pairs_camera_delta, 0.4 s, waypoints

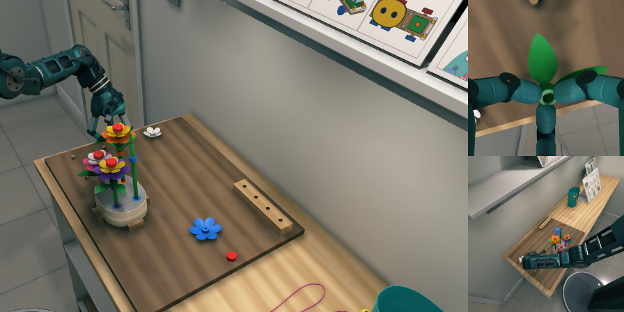R -358 -55 1287, -6 79 61, -96 -21 17, 13, tips 0 -13 136, 14 8 135, -12 7 136. Base. Camera 1634, 7 -79 -61

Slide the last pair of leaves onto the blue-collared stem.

position x=+14 y=-3 z=-11 rotation rx=-1.4 ry=+29.9 rz=+20.5 grip=-13 thumb thumb_x=+0 thumb_y=+6 thumb_z=-4 index index_x=-9 index_y=-5 index_z=-7 middle middle_x=+9 middle_y=-5 middle_z=-7 | base forward=+0 left=+0 turn_left=+0.0
